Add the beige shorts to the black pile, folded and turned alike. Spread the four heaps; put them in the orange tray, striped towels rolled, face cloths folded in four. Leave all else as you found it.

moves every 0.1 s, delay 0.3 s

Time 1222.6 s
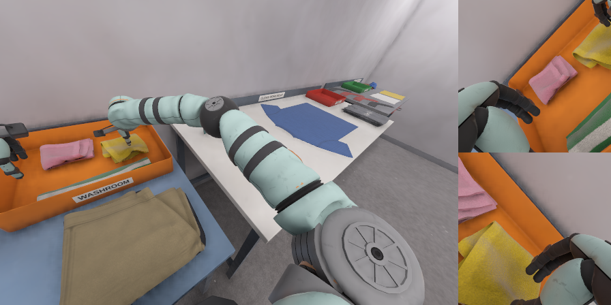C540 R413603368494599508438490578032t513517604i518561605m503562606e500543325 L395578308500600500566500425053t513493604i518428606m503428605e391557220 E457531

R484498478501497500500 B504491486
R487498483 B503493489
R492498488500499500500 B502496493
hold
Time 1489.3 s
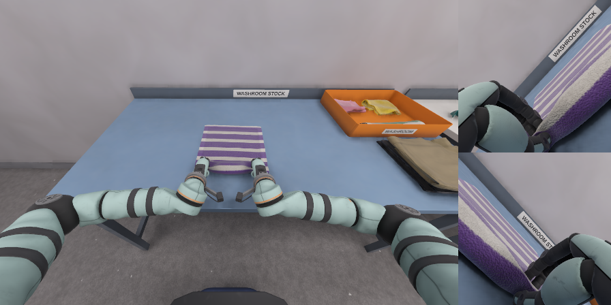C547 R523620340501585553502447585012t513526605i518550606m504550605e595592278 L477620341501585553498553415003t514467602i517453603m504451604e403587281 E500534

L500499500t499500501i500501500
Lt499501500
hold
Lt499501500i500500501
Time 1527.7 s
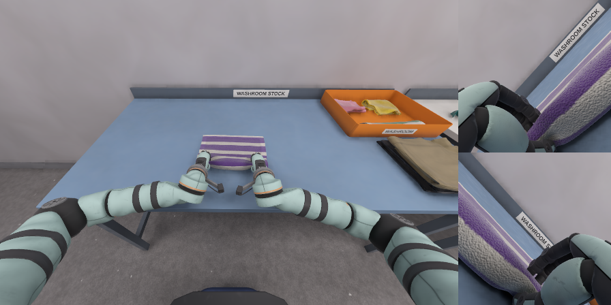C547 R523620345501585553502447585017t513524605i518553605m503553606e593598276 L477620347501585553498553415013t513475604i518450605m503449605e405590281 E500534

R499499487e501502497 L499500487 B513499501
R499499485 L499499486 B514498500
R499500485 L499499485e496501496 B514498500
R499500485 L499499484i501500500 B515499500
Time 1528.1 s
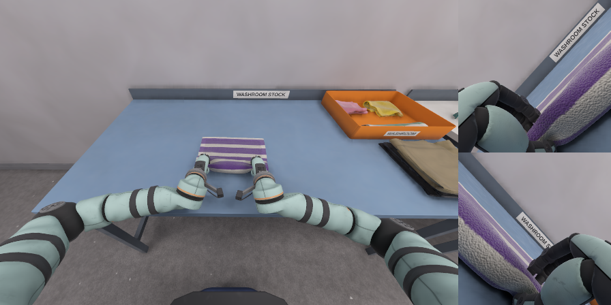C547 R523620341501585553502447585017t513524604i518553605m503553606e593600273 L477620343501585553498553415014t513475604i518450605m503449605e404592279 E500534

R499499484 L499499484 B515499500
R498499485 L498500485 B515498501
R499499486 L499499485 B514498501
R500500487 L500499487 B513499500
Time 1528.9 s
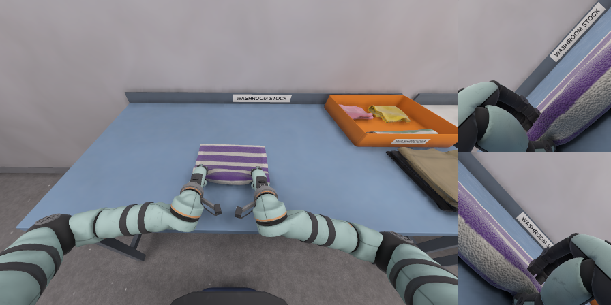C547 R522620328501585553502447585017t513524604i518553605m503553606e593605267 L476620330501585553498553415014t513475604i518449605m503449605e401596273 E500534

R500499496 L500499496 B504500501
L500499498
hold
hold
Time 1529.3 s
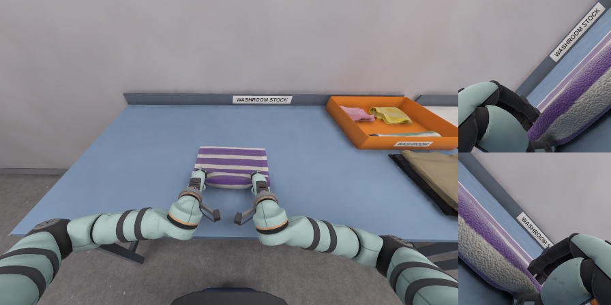C547 R522620324501585553502447585017t513524604i518553605m503553606e594607266 L476620327501585553498553415014t513475604i518449605m503449605e401598271 E500534

hold
hold
Re503491508
Re506477522
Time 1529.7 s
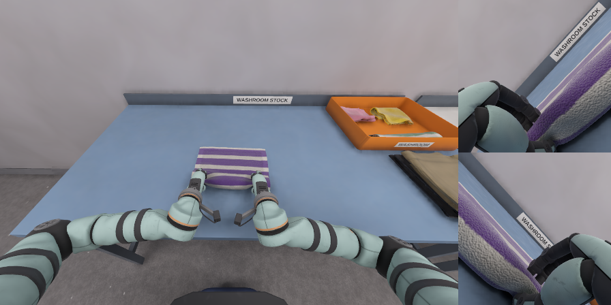C547 R522620324501585553502447585017t513524604i518553605m503553606e594607266 L476620327501585553498553415014t513475604i518449605m503449605e401598272 E500534

R500499499e506466530 L500499499
Re504462531
Re500461530
Re496460529
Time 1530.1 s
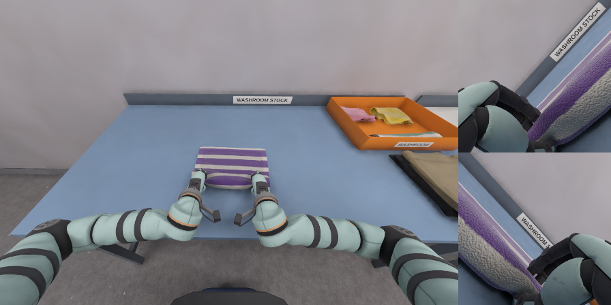C547 R522620324501584554502446584017t513524604i518553605m503553606e595602270 L476620327501585553498553415014t513475604i518449605m503449605e401598272 E500534

Re492459527
Re492469519
hold
hold
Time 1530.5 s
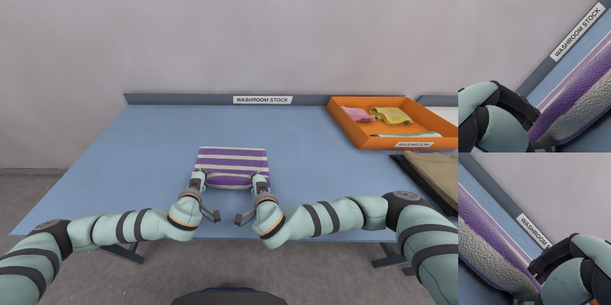C547 R522620324501584554502446584017t513524604i518553605m503553606e595585283 L476620326501585553498553415014t513476604i518449605m503449605e401598271 E500534

hold
R500497502494500500500 L500497502495500500500
R500495505489500500500 L500495505489500500500
R501494505487500500500e502480506 L500494506487500500500
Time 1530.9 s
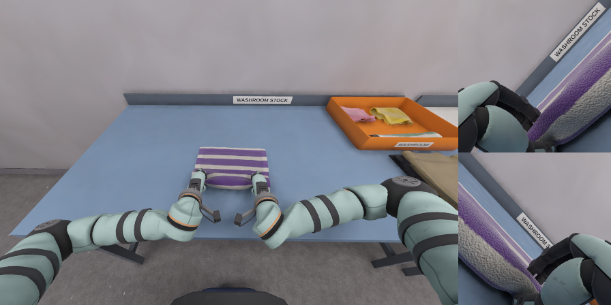C547 R522620324501585553502447585017t513524604i518553605m503553606e593578288 L476620326501585553498553415014t513476604i518449605m503449605e401598271 E500534

R501494505487500500500e501479506 L500494505487500501500t500499500m500500501
R501494505487500500500 L500494505487500501500
R500494505487500500500 L501493505488500500500
R500494506488501500500 L500493506488500500500e504489511
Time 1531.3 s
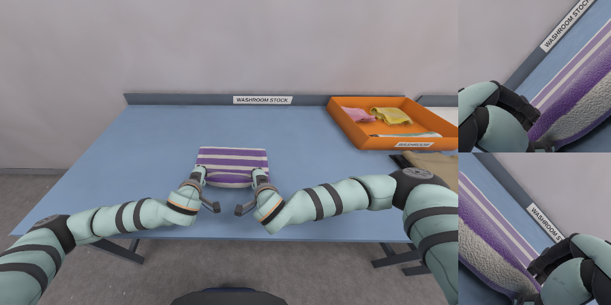C547 R522619326501592539502461592017t513524604i518553605m503553605e594572289 L476619328501592539498539408014t513476604i518449605m503449605e402596274 E500534

R500493507489500500500 L500493506489500500500e504487512
R501493507489500501500 L500494507489500500500m500500499
R501494507488500501500 L501494507489500500500
R500494507488500500500 L501493506489500500500
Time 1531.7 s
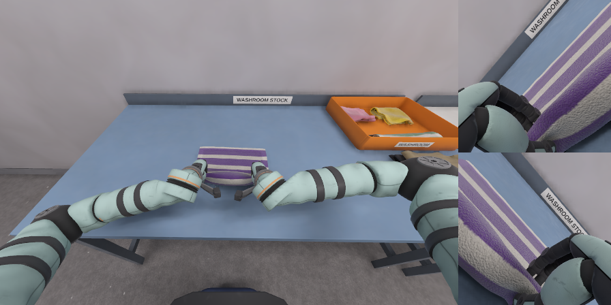C547 R522617328501598521503479598017t513523605i518552605m503552605e594565291 L476617330500598521498521402015t513476604i518449605m503449606e404593278 E500534

R500494507489500500500 L500494507489501500500
R500494509488500501500 L500495509487500501500
R501496512486500501500 L500496511486500501500
R501497513486500500500 L500496513486500500500
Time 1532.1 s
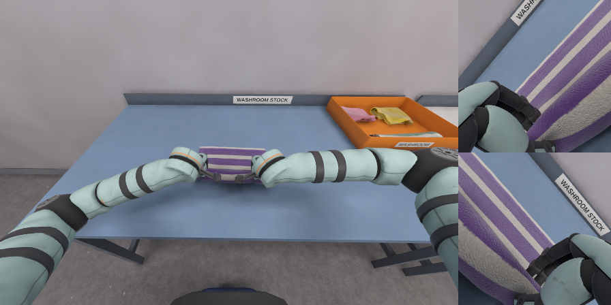C547 R522615331501600503503497600017t513523605i518552605m503552605e594560291 L476615333500600504498504400015t513476604i518449605m503448605e406588282 E500534

R500497512487500500500 L500496512487500500500
R500497507492500500500 L500497507492500500500
L500498501
R500498499500500500500
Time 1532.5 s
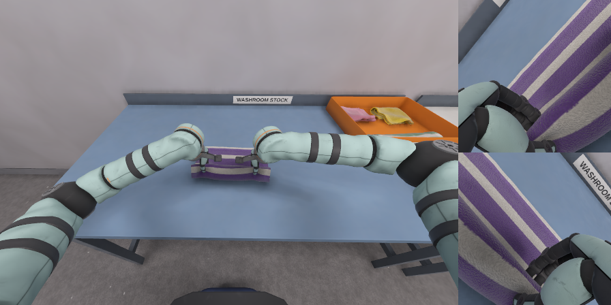C547 R522614336500598482503518598017t513523604i518552605m503552605e592557293 L476614338499598482498482402015t513476604i518449605m503448605e410583287 E500534

R500498498
hold
hold
R500500503497500500500 L500500503496500500500
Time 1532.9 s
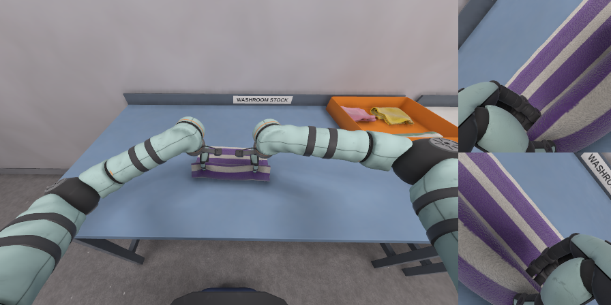C547 R522614337500597477502523597017t513524604i518552605m503552605e590556294 L476613339499597478498478403015t513476604i518449605m503448605e412581289 E500534

R500500507493500500500 L500500507493500500500
R500500509492500501500 L500500508492500500500
R500500508492500501500 L500500508492500500500
R501501508492500500500 L500500508492500501500
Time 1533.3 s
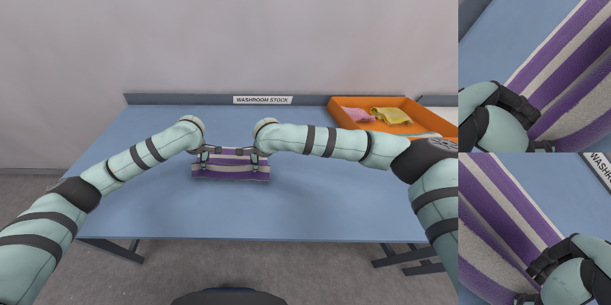C547 R522614338500597474502526597017t513524604i518552605m503552605e590556294 L476614340499596474498474404015t513476604i518449605m503448605e413581290 E500534

R500501508492500500500 L500500507493500501500
R500501508493500500500 L500501508493500500500
R500502508494500500500 L501502508494500500500
R501503509494500500500 L500503508494500500500
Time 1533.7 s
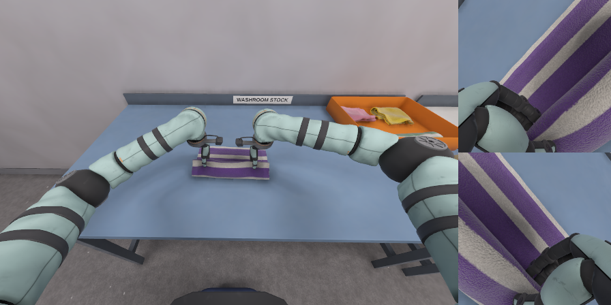C547 R523615342499592462502538592017t513524604i518552605m503552605e586557296 L476615343499592461498461408015t513476604i518449605m503448605e418578292 E500534

R501504508494500500500 L500504508494500500500
R500503506496500500500 L500503506496500500500
R500503504497500500500 L500503504498500500500
R500503504 L500502503498500500500
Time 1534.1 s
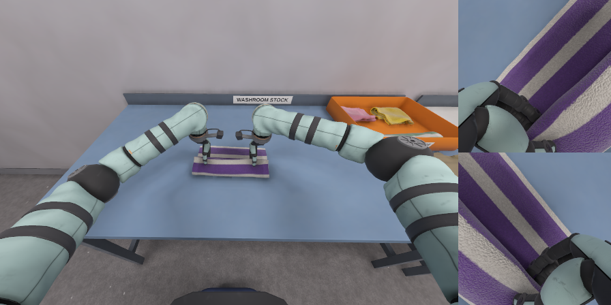C547 R523616346499588452502548588017t513524604i518552605m503552605e580558297 L476616347499587451498451413015t513476604i518449605m503448605e424576294 E500534

R500502503499500500500 L500502503
R500501501
L500499499500500500500
hold
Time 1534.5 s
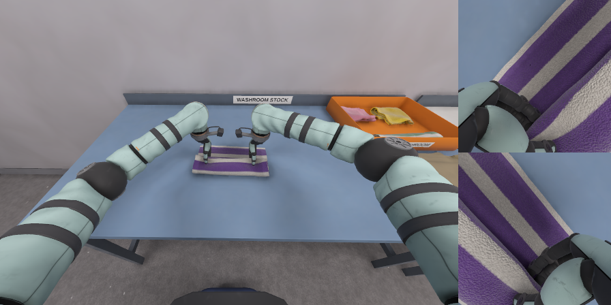C547 R523618348499585448502552585017t513523604i518552605m503552605e576560298 L477618350499585447498447415015t513476604i518449605m503448605e428575296 E500534

R500498499
Ri500499500
R500498499t500497501i500505501m500505501
R500497500502500500500t500487501i500515501m500515501
R500497500505500500500t500481500i500521500m500517500
R500497499507500500500t500482499i500518499m500517499
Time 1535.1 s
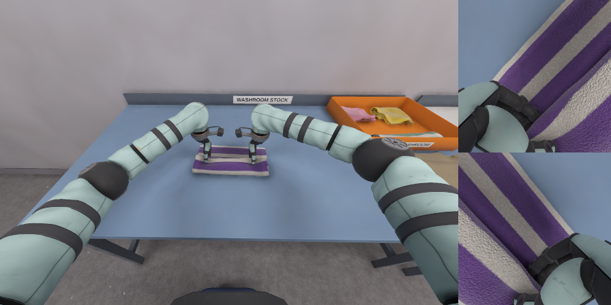C547 R523619348499585447502553585017t513523605i518553605m503553606e575560299 L477619350499585447498447415015t513476604i518449605m503448605e429575296 E500534

R500496499508501500500t500485498m500512499
R500494499510500500500t500494499
R500493498512500500500t500499500
R500493498513500500500
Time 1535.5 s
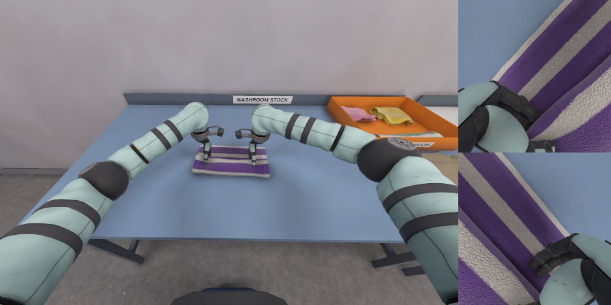C547 R523618349499589454502546589054t513506605i518573606m503571606e578560298 L477619350499585447498447415015t513476604i518449605m503448605e429575296 E500534

R500492497514500499500
R500490496515500499500
R500487495513500500500
R499485494511500500500
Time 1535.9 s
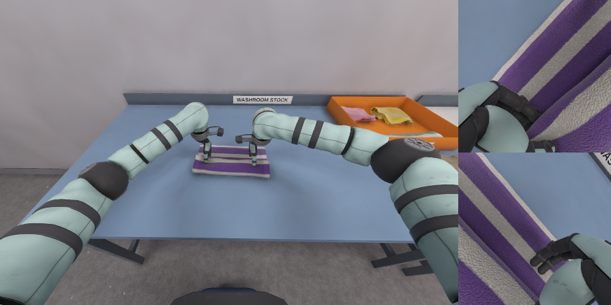C547 R523616350499596472502528596061t513503604i518575605m503576605e583558296 L477619350499585447498447415015t513476604i518449605m503448605e429575296 E500534

R499483494510500500500e506491498
R500484493510500500500
R500489489512500499500
R500493485514500499500
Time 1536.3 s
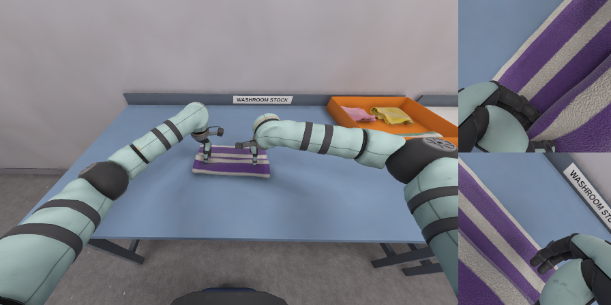C547 R522611348500600491503509600060t513503605i518575605m503576605e588556295 L477619350499585447498447415015t513476604i518449605m503448605e429575296 E500534

R499495483514500499500
R499496483514500499500
R499499486514500500500
R499501489513500500500
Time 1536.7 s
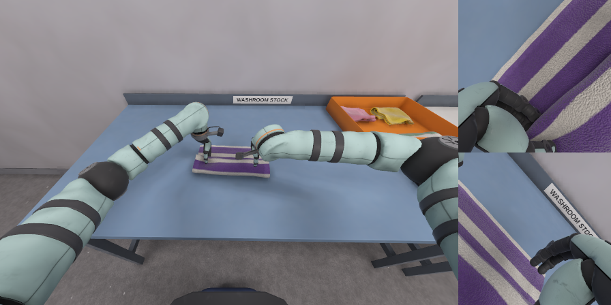C547 R523607345500600508503492600060t513503605i518575605m503576605e592554293 L477619350499585447498447415015t513476604i518449605m503448605e429575296 E500534

R499502489513500499500
R500503489514500499500
R500508490515500499500
R499513491516500500500e497522497
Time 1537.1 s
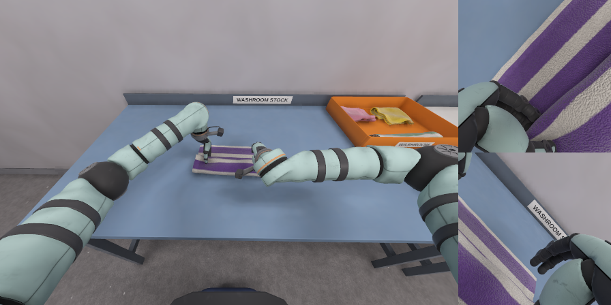C547 R522606339501595532502468595060t513503605i518575605m503576605e594558291 L477619350499585447498447415015t513476604i518449605m503448605e429576296 E500534

R499509494510500500500
hold
R500499499501500500500
hold
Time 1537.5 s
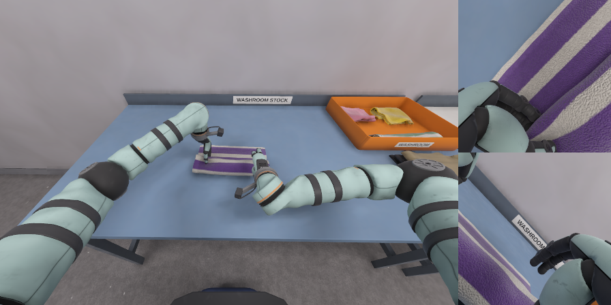C547 R522611336501586552502448585060t513503605i518575605m503576605e594567290 L477619350499585447498447415015t513476604i518449605m503448605e429576296 E500534

hold
R500503499
R500506499
R499507499
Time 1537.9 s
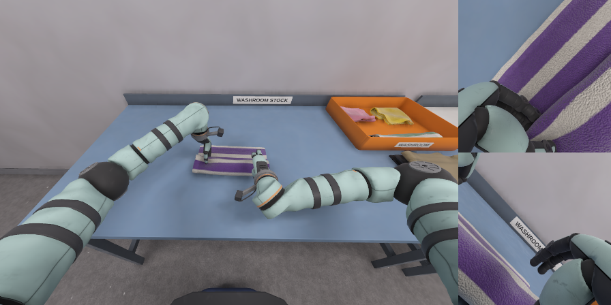C547 R522611336501585553502447585060t513503605i518575605m503576605e594568290 L477619350499585447498447415015t513476604i518449605m503448605e429576296 E500534

R499508499
R500508499
R500507499
R500508499
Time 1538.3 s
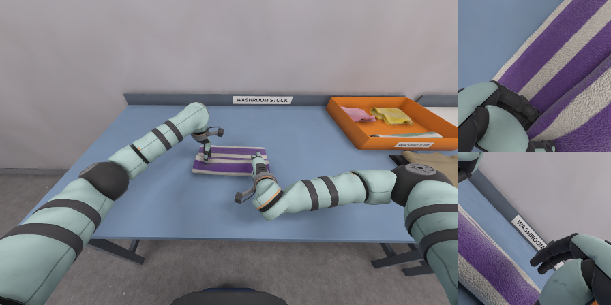C547 R522614336501585553502447585060t513503605i518575605m503576605e594570290 L477619350499585447498447415015t513476604i518449605m503448605e429576296 E500534

R500507499
R500503499
R500501499
hold
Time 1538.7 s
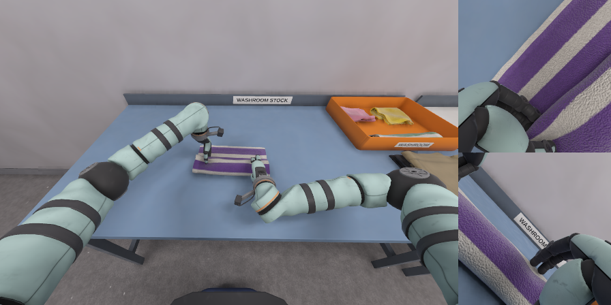C547 R522618336501585553502447585060t513503605i518575605m503576605e593572289 L477619350499585447498447415015t513476604i518449605m503448605e429576296 E500534

Rt500498500
Rt500502500i500496500m501497500
R500501501t500508500i500491500m501492500
R500501502t500511500i500487500m500488500
R499500503t500511500i500488500m500488500
R499499502t500510500i500488500m500488500e497496503
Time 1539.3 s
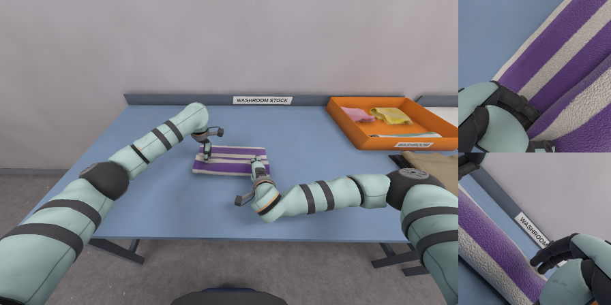C546 R522619336501585553502447585058t513505605i518575605m503576605e593573289 L477619350499585447498447415015t513476604i518449605m503448605e429576296 E500534

R500498501t500509500i500495500m500494500
R500498501t500503500i500495500m500494500
R500499502t500504500
R500500502t500507498i500494499m500496499
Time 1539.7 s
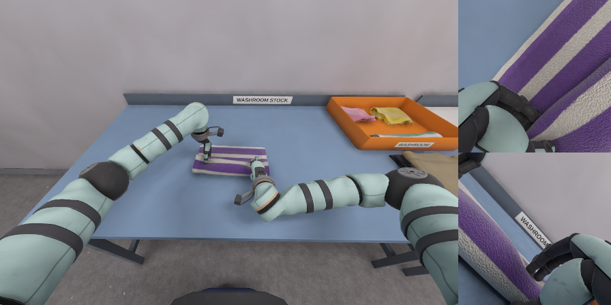C547 R522619337501585553502447585033t513516605i518561605m503562606e592572289 L477619350499585447498447415015t513476604i518449605m503448605e429576296 E500534

R500500502t502521493i499486496m500492497
R500499502t503529488i499480493m500488495
R500499502t502521493i499486495m500491497
R500499502t502512496i499490496m500495498
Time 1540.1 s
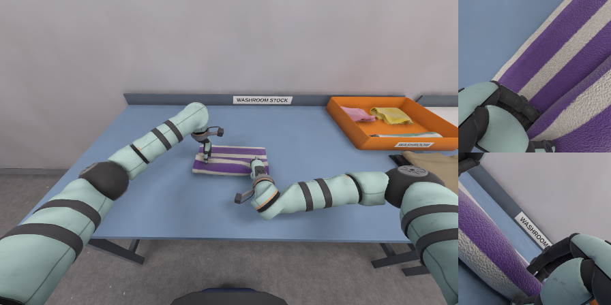C547 R522620339501585553502447585025t513520605i518557605m503558606e592572290 L477619350499585447498447415015t513476604i518449605m503448605e429576296 E500534

R500500502t501507498i499493498m500496499
R500500502t501504499i500494499m500497500
Rt501502500i500496499m500498500
Rt501500500i500497499
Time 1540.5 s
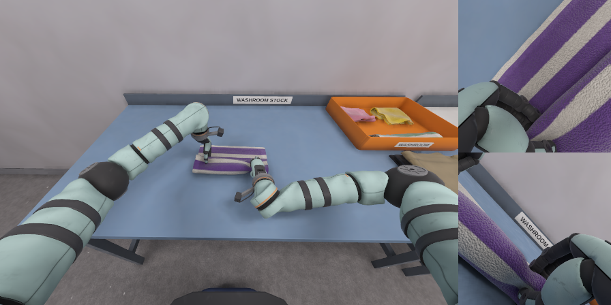C547 R522620340501585553502447585010t512530602i518552604m503553604e592571290 L477619350499585447498447415015t513476604i518449605m503448605e429576296 E500534

Rt501500501i500497500
Rt501500501i500498500m500498500
Rt500500501m500499500
Rt500501500
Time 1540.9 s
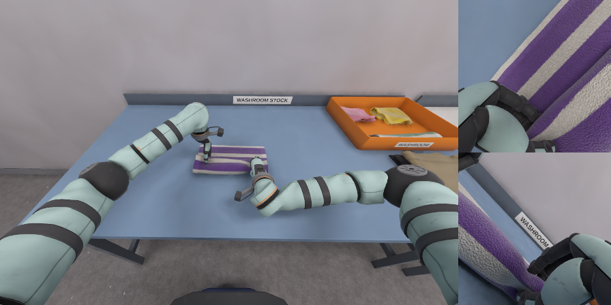C547 R522620341501585553502447585014t512527603i518552605m503553605e592571290 L477619350499585447498447415015t513476604i518449605m503448605e429576296 E500534

Rm500498500
hold
Rt500501500
Ri500499500 L500498500501500500500t499504501i500495501m500494501
L500497500502500500500t499514501i500484501m500484501
L499497499504500500500t500520500i500477500m500482501
L499497499507500500500t500517499i500480499m500482499
L500495500509500500500m500489499
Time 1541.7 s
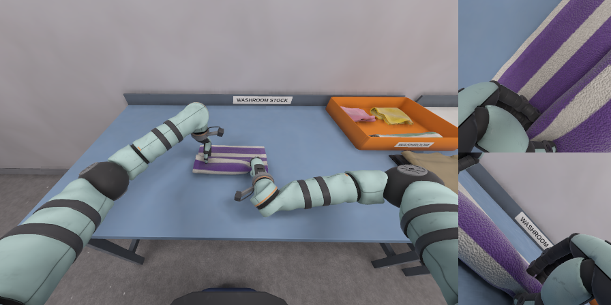C547 R522620341501585553502447585016t513524605i518552605m503553606e592571290 L477619351499585448498448415019t513478605i518447606m503445605e429576296 E500534

L500495500510500500500
L500494499512500499500t500502500
L500492498513500499500
L499492497514500500500
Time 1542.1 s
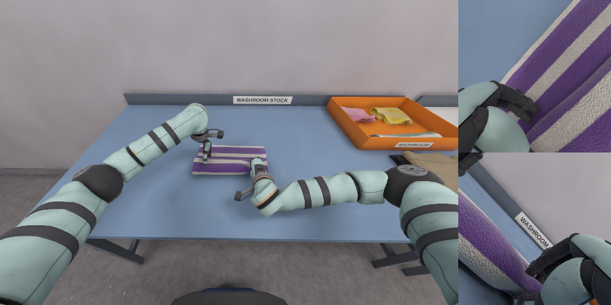C547 R522620341501585553502447585016t513524605i518552606m503553606e592571290 L477618351499591458498458409058t513496604i518425605m503426605e426577295 E500534

L499491496515500500500
L500487495513500499500
L500484494511500500500
L500484494510500500500
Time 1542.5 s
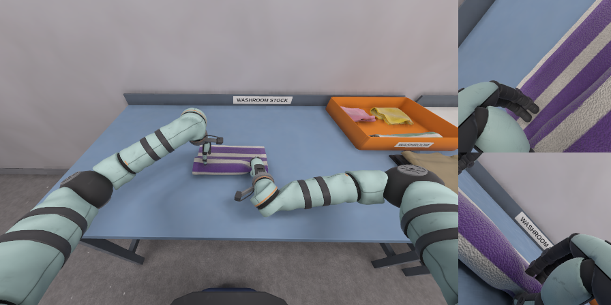C547 R522620341501585553502447585016t513524605i518552606m503553606e592571290 L476615351499598478498478402060t512497604i518424605m503425605e419579292 E500534

L500485493510500500500
L500489490511500500500
L500493486513500500500
L499495484514500500500
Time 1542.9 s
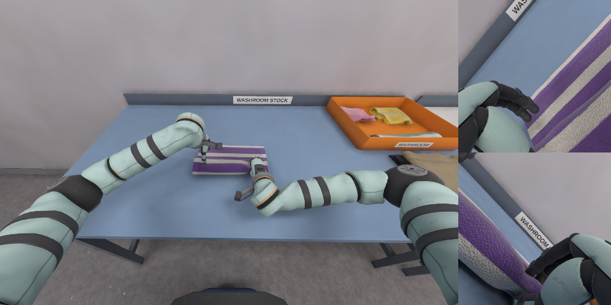C547 R522620341501585553502447585016t513524605i518552606m503553606e592571290 L476609350500600496498496400060t512497604i518424605m503425605e414580290 E500534

L499496483514500499500
L500498486514500499500
L500501489514500500500
L500503490513500500500
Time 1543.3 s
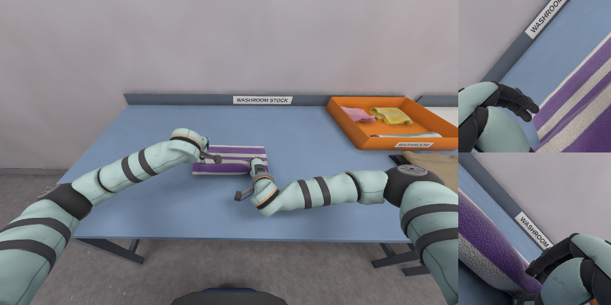C547 R522620341501585553502447585016t513524605i518552606m503553606e592571290 L476606345500599516498516401060t512497604i518424605m503425605e409583287 E500534

L500504490513500500500
L500508490515500500500
L500512491516500499500
L500508494511500499500
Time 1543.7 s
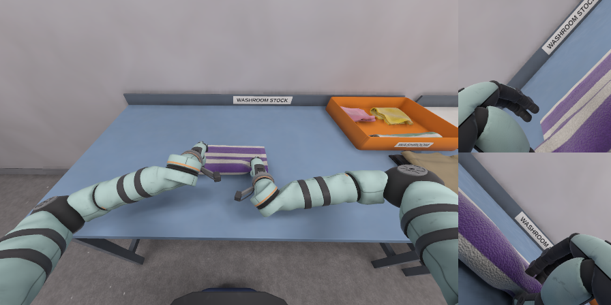C547 R522620341501585553502447585016t513524605i518552606m503553606e592571290 L476607340501593537498537407060t512497604i518424605m503425605e405588282 E500534

hold
hold
hold
Le498489508
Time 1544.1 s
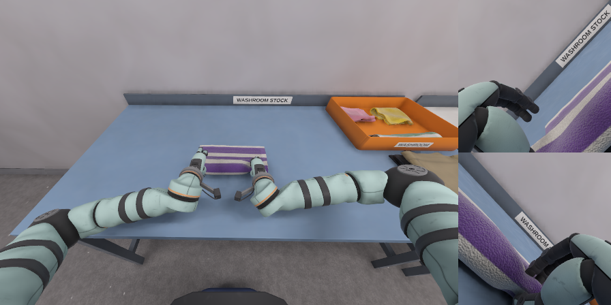C547 R522620341501585553502447585017t513524605i518552606m503553606e592571290 L476611338502585553498553415060t512497604i518424605m503425605e403594276 E500534

L501499499e496473517
Le496463521
Le498460520
Le501460519
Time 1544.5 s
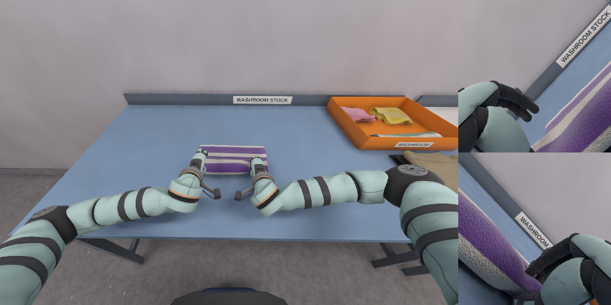C547 R522620341501585553502447585017t513524605i518552606m503553606e592571290 L476611338502585553498553415060t512497604i518424605m503425605e402592277 E500534

Le505459518
Le505468513
L499498500
hold
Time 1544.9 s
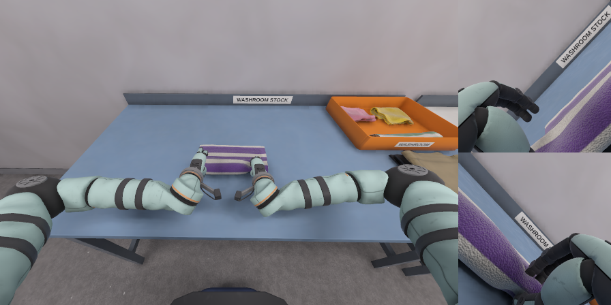C547 R522620341501585553502447585016t513524605i518552606m503553606e592571290 L477611338502584554498554416060t512497604i518424605m503425605e402575286 E500534

hold
hold
L501502499
L501506499
L500508499
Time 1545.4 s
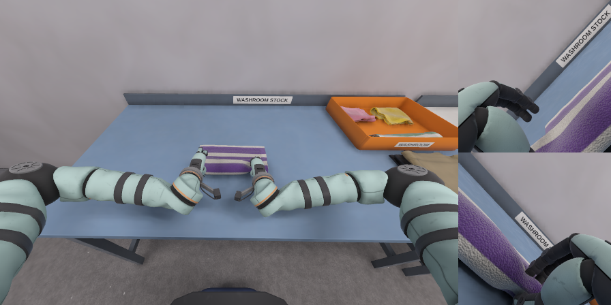C547 R522620341501585553502447585016t513524605i518552606m503553606e592571290 L476611338502585553498553415060t512497604i518424605m503425605e403568289 E500534

L500508499500500501500
L500508499
L500508499e503501501
L501508499
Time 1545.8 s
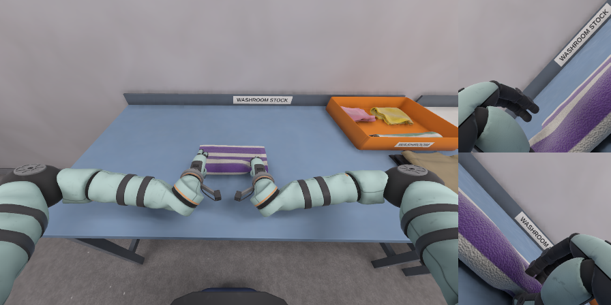C547 R522620341501585553502447585016t513524605i518552606m503553606e592571290 L476613338502585553498553415060t512497604i518424605m503425605e403569289 E500534

L501507499
hold
hold
hold
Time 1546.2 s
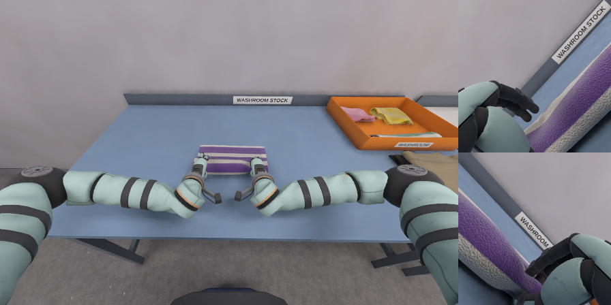C547 R522620341501585553502447585016t513524605i518552606m503553606e592571290 L476618338501585553498553415060t512497604i518424605m503425605e404571289 E500534

L500500501t500495500i499507500m500506500
L500500502500500500500t500489500i499513500m500511500
L500500503t500488500i500513500m500512500
L500499502t500489500i500512500m500512500
L500499501t500490500i500510500m500511500
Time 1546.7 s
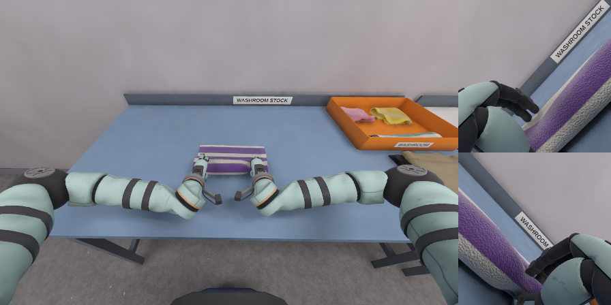C546 R522620341501585553502447585017t513524605i518552606m503553606e592571291 L476619338501585553498553415058t512495605i518425605m503426605e404572289 E500534

L500499502t500492500i500504500m500505500
L500499502t500497500i500504500m500504500
L500499502i500501500m500501500
L500499502t501487496i500510497m500506498
